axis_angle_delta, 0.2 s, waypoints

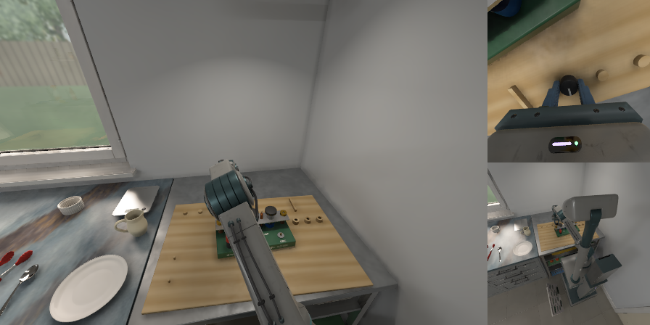R 678 113 927, 0 0 -100, 33 94 0, 35. Base. Camera 13 137 1539, 87 -13 -48, -14 -99 0

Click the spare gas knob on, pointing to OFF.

position: 0.0 0.1 2.6; rotation: -0.13 -0.06 -0.99 0.8; gripper: 0.0
base: 0.0 0.0 0.0
